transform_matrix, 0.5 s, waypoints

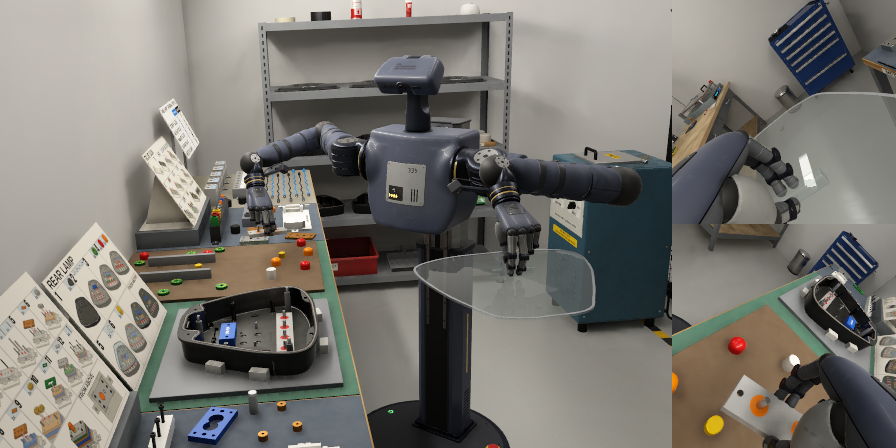R 205 -457 113, -1 0 -100, 58 81 -1, 35, tips 15 22 124, 23 71 125, 6 72 125, -9 40 57, -21 40 52. L 429 446 233, 13 14 -98, -68 -71 -19, 7, tips 15 -36 124, 24 -57 125, 6 -58 126, -10 -43 56, -22 -42 51. Base. Camera 1667 955 734, -76 -59 -29, -60 80 -4
right matrix: -0.811 0.585 -0.010 0.205 0.585 0.811 -0.001 -0.457 0.007 -0.007 -1.000 0.113; gripper: 0.035; thumb: 0.015 0.022 0.124; index: 0.023 0.071 0.125; middle: 0.006 0.072 0.125; ring: -0.009 0.040 0.057; little: -0.021 0.040 0.052
left matrix: 0.719 -0.683 0.128 0.429 -0.695 -0.706 0.136 0.446 -0.003 -0.187 -0.982 0.233; gripper: 0.007; thumb: 0.015 -0.036 0.124; index: 0.024 -0.057 0.125; middle: 0.006 -0.058 0.126; ring: -0.010 -0.043 0.056; little: -0.022 -0.042 0.051
base: 0.000 0.000 0.000

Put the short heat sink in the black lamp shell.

right matrix: -0.810 0.586 -0.002 0.303 0.586 0.810 0.001 -0.376 0.003 -0.001 -1.000 0.113; gripper: 0.020; thumb: 0.016 0.040 0.120; index: 0.023 0.062 0.123; middle: 0.006 0.063 0.122; ring: -0.010 0.043 0.056; little: -0.022 0.042 0.051
left matrix: 0.719 -0.683 0.129 0.429 -0.695 -0.706 0.137 0.446 -0.002 -0.188 -0.982 0.235; gripper: 0.000; thumb: 0.017 -0.055 0.117; index: 0.022 -0.047 0.121; middle: 0.006 -0.048 0.121; ring: -0.010 -0.043 0.055; little: -0.021 -0.041 0.052
